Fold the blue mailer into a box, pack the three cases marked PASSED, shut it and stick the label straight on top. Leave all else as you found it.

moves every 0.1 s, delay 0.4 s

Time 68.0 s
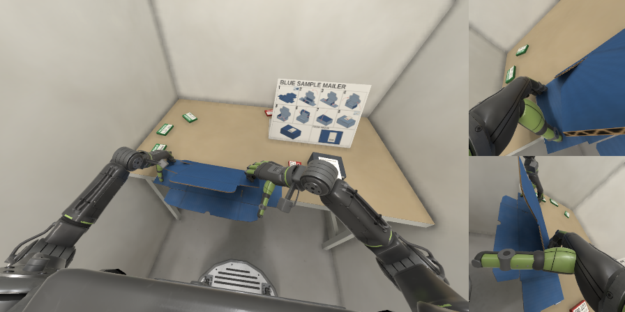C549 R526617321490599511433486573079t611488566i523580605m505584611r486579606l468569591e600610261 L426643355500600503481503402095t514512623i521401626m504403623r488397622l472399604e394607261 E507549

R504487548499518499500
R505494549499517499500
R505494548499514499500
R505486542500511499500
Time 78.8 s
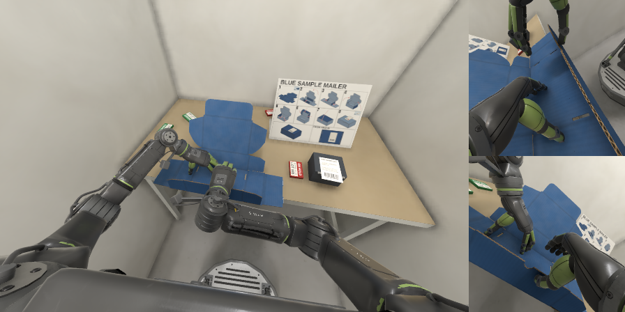C549 R493623325503592539509461592064t516510624i521589625m504589625r487590622l472592608e561616275 L467643349501600502400501504096t517513623i521398626m502390624r487395622l472397603e411604287 E507549

R552497499492487498500t500498500e562485489 Lt498492502i500501500m501506502
R555499500493487499500e565482482 Lt498491502
R553501502493487500500t500499500
R549503509492488502500
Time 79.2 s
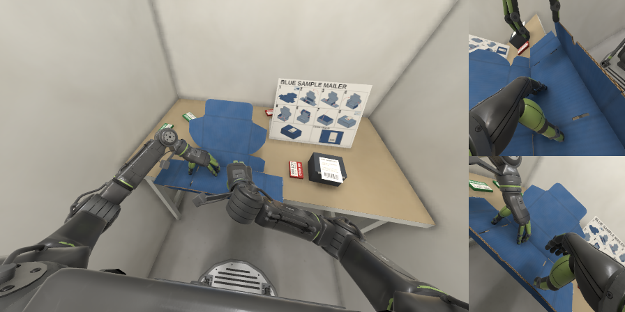C549 R507619322498597525489475596068t515506625i521589625m504589625r487590622l472592608e579613274 L467643349501600502400501504096t517512623i521398626m503392623r487395622l472397603e411604287 E507549

R543507518491490505500 Lt498492503i500499500
R535512529490492510500 Lt498493502i500498500m501504502
R529515537488493513500 Lt499494502
R527516541488494514500 Lt498493502
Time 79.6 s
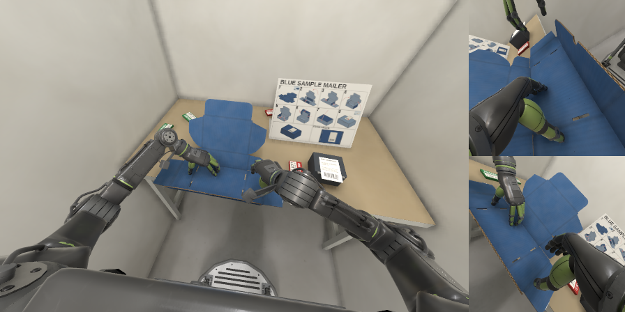C549 R529619323494599514471485595069t515505625i521589625m504589625r487590622l472592608e604604264 L467643349502600502400502504096t517514623i521400626m503393624r487395622l472397603e410604287 E507549

R526517541489495514500 Lt498494502
R524519539489495513500
R515523533491496511500 Lt498491503i501500500m501505502
R499530523495497507500 Lt498489503i500501500
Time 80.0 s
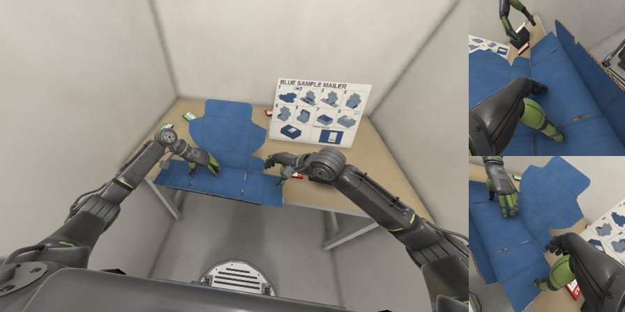C549 R543624336477597496462495592070t515505625i521589625m504589625r487590622l472592608e613597261 L467643349502600502400502504096t517514623i521399626m503393624r487395622l472397603e410604287 E507549

R484528510
R472515495501501500500
R468501482505504498500
R469494469509507497500
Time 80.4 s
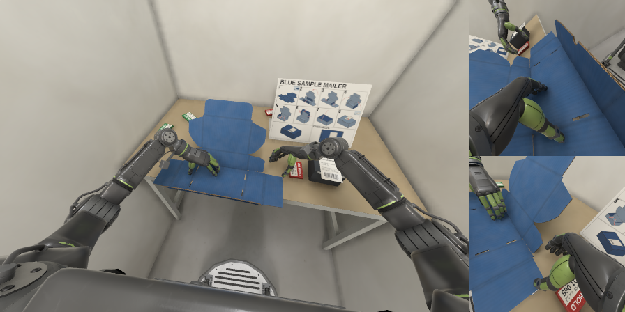C549 R548634350462591482457499590070t515505625i521589625m504589625r487590622l472592608e607598268 L467643349502600502400502504096t517514623i521399626m503393624r487395622l472397603e410604287 E507549

R472491465511508496500
R472489473513508494500i501500500
R472489486514508492500
R471491496514509491500
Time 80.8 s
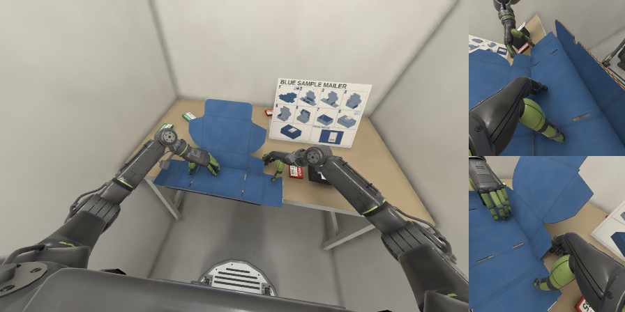C549 R536637344463592490462494592070t515505625i520589625m504589625r487590622l472592608e606603264 L467643349502600501400502504096t517513623i521400626m503393624r487395622l472397603e410604287 E507549

R472495503513511490500
R473498509511512491500i501501500
R474501513510512494500
R476506518508512497500
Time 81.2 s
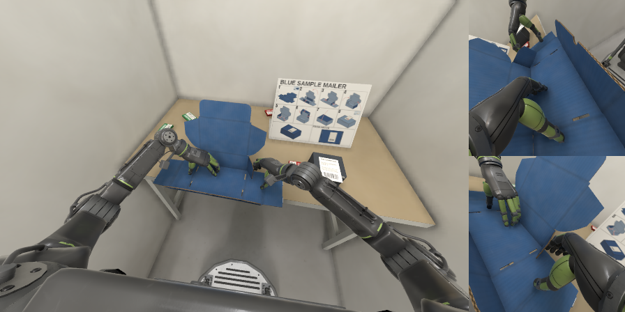C549 R525633337474596513472479594069t515505625i521589625m504589625r487590622l472592608e601610259 L467643349502600502400502504096t517513623i521400626m503393624r487395622l472397603e410604287 E507549

R479509520506511499500
R485510519505508500500
R491509515503505500500i500502500
R496505509502503500500 Lt498489503
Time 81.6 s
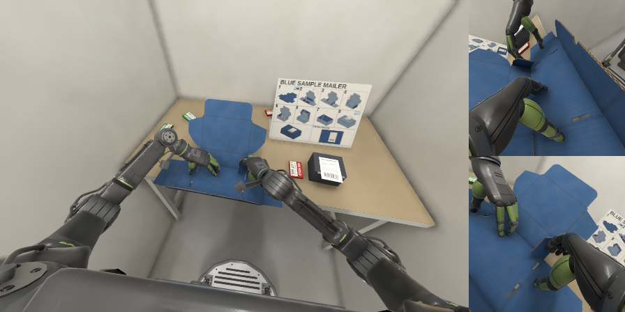C549 R515634343486594531487467594069t515505625i521589625m504589625r487590622l472592608e584619261 L467643349502600502400502504096t517513623i521400626m503393624r487395622l472397603e410604287 E507549

R500500502500500500500
R507495492497496499500
R515490485495492500500 Lt498490503
R523489481492489502500e540486497 Lt498492502i500499499
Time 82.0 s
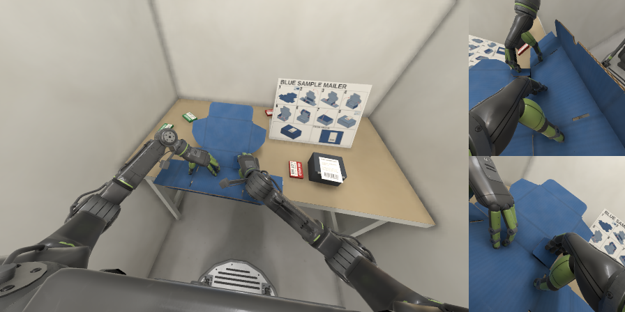C549 R510637349489592537496462593070t515505625i521589626m504589625r487590622l472592608e575621262 L467643349502600502400502504096t517513623i521400626m503393624r487395622l472397603e410604287 E507549

R528490481490487505500 Lt498494502i500498500m501504502
R531492485489486507500i500499500 Lt498495502
R530496488489487508500 Li500497499
R527496489492489506500 Lt498495501
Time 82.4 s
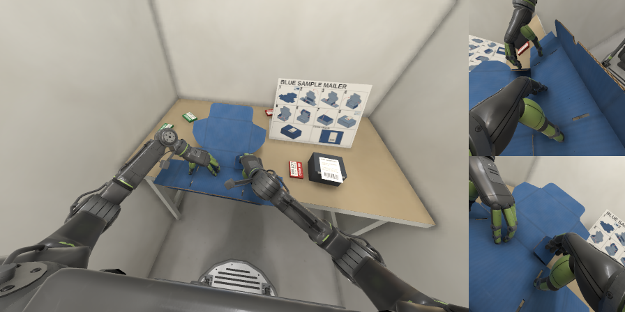C549 R516634343485594529486469594070t515505625i521590625m504589625r487590622l472592608e585618262 L467643349502600502400502504096t517513623i521400626m503393624r487395622l472397603e411604287 E507549

R522496486498491502500 Lt498494502i500499500
R516496480505493496500
R510496475510495491500 Lt498494502
R506495474513495489500 Lt498495502
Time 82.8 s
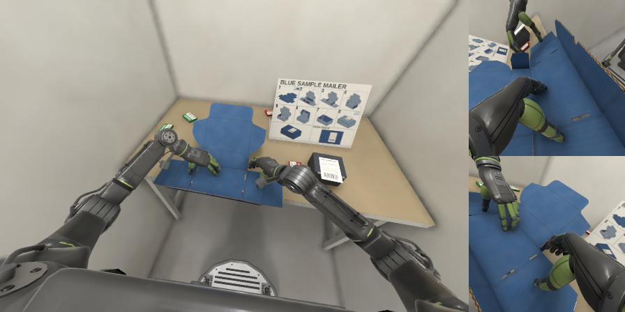C549 R527631336472595512471480594070t515505625i521590625m504589625r487590622l472592608e603609258 L467643349502600502400502504096t517514623i521398625m503392624r487395622l472397603e410604287 E507549

R502494474513494492500 Lt498492502i500501500
R496492474512490498500 Lt499489503i500503501m501505502
R491491476510488502500 Lt499488503
R490492482507490503500 Lt499491503i500500501
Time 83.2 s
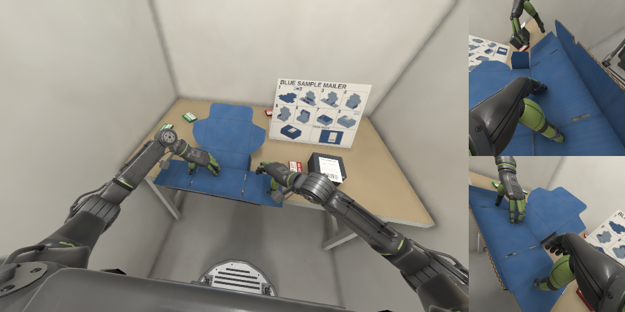C549 R533629326481596522460472587070t515505625i521590625m504589625r487590622l472592608e611606249 L467643349502600502400502504096t517514623i521397625m503393624r487395622l472397603e410604287 E507549

R492495489504493503500 Lt498492502
R496498496502496501500 Lt498494502i500499500m501504502
Lt499490503i500501501m501505502
R500500501
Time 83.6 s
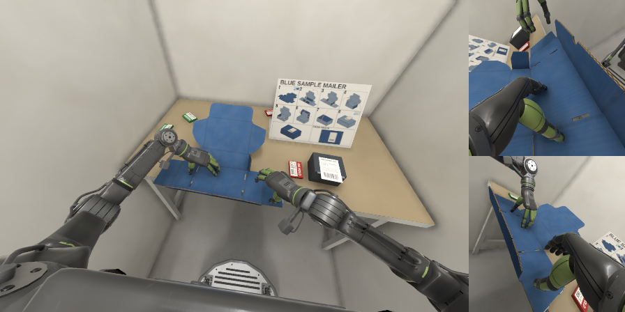C549 R530626317477591533448459575070t515505625i521590625m504589625r487590622l472592608e616604241 L467643349502600502400502504096t517513623i521399626m503393624r487395622l472397603e410604287 E507549

Lt499489503
hold
Lt498492502
R499500501 Li501500500
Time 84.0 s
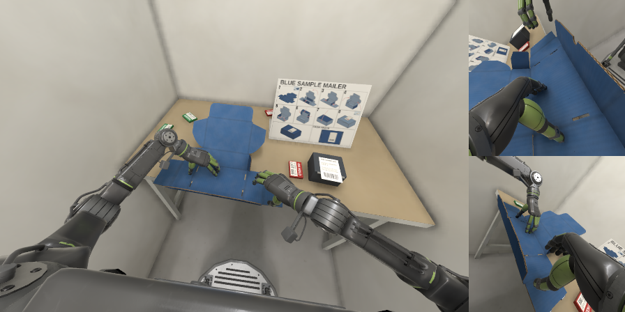C549 R529625315475591534446458573070t515505625i521590625m504589625r487590622l472592608e617603240 L467643349502600502400502504096t517513623i521399626m503393624r487395622l472397603e410604287 E507549

Lt498491502i500501500
Lt499489503
Lt499491503
Lt499492503i500499500
R499500500
R496505495501500501500 Lt499491503
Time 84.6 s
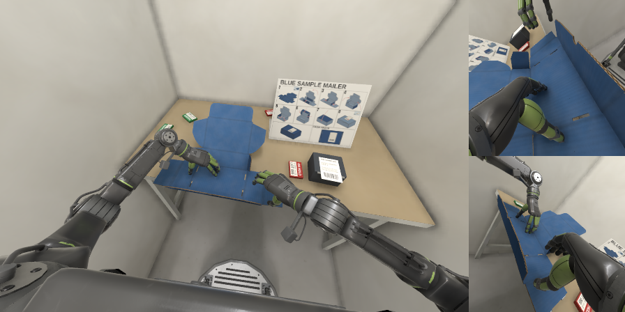C549 R528625315475591534446458573070t515505625i521590625m504589625r487590622l472592608e617603240 L467643349502600502400502504096t516513623i521399626m503393624r487395622l472397603e410604287 E507549

R492513489503500503500 Lt499489503i500501500
R483517493504500504500
R473516502505500504500
R474508516504496503500 Lt499492502i501500500
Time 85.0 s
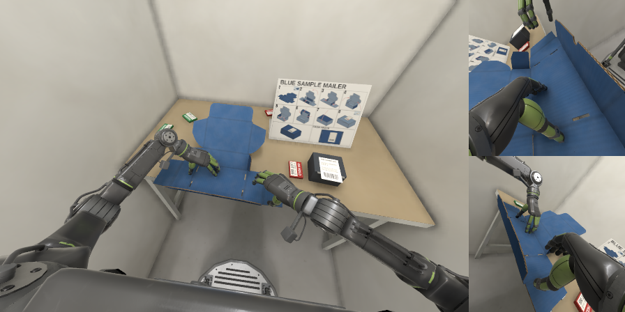C549 R528625315475590535446457573070t515505625i521590625m504589625r487590622l472592608e616604239 L467643349502600502400502504096t517513623i521399626m503393624r487395622l472397603e410604287 E507549

R482498528502491501500 Lt499494502
R486490534500486499500 Lm501504501
R485487531498484498500
R477484523495484495500
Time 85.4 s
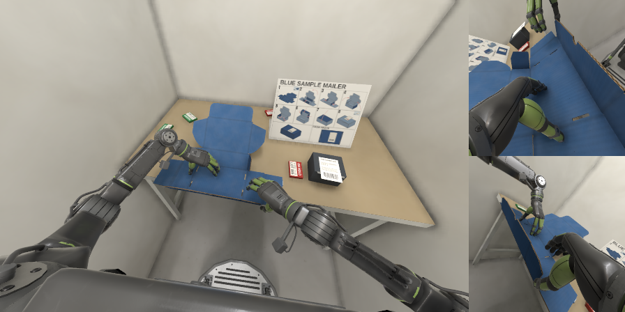C549 R519632314470587540448450569070t515505625i521590625m504589625r487590622l472592608e608613237 L467643349502600502400502504096t516513623i520398625m503392624r487395622l472397603e410604287 E507549

R466483514494486493500t499503500 Lt498494502i500499500
R459489502495488493500e476485547 Lt498495502
R458497491496490495500t500504500
R467503485498493498500
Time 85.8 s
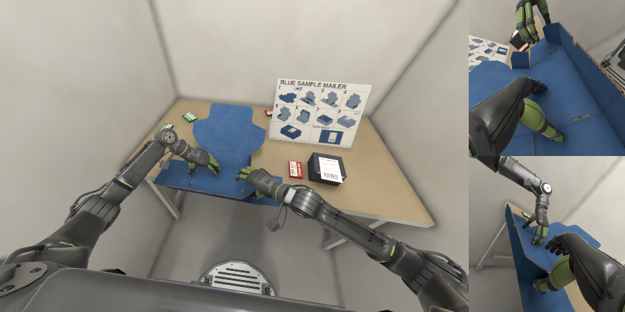C549 R512628326464588532434452558072t516502624i521590625m504589625r487590622l472592608e609602261 L467644349502600502400501504096t517514623i521398625m503393623r487395622l472397603e410604287 E507549

R478506485500496500500 Lt498493502
R487506488500498500500t501503500
R492503493 Lt498494502
R498499499t502502500 Lt498495502
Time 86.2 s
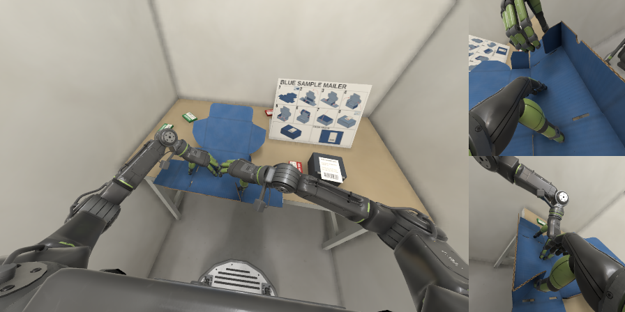C549 R496625325468593520421462548071t514504624i521590625m504589625r487590622l472592608e599599275 L467644349501600502400501504096t517514623i521398625m503392623r487395622l472397603e410604287 E507549

R505494504t502501500 Lt498492502i500501500m501505502
R514482511500502500500t502500501 Lt499491502
R522471516500505500500t502499501
R529469511500507501500t501499500 Lt499492502
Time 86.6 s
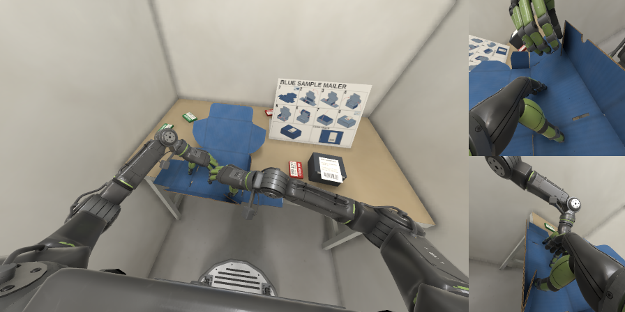C549 R491627321468593519419463546069t514506624i521590625m504589625r487590622l472592608e596601275 L467643349501600502400501504096t517513623i521398625m503392623r487395622l472397603e410604287 E507549

R533475502501508502500t500499500 Lt498494502
R538492493503510503500 Li500500501m501504502
R542511486504512504500t499499500 Lt498495502i500499500
R544523483504514505500
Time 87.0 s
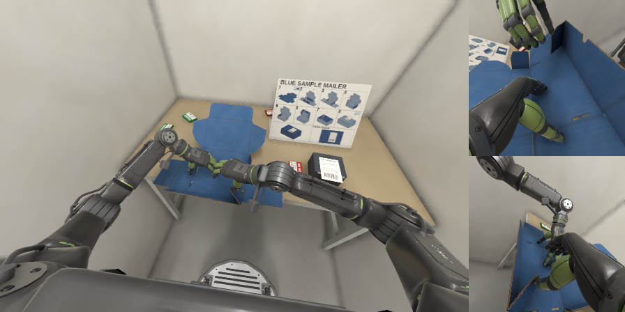C549 R497618325468593521422462550069t516506625i521590625m504589625r487590622l472592608e602595276 L467643349501600502400501504096t517513623i521398625m503392623r487395622l472397603e410604287 E507549

R544526482505514505500 Lt498494502
R544527483505514505500
R543528483504514504500
R534533488503511503500 Lt499495502
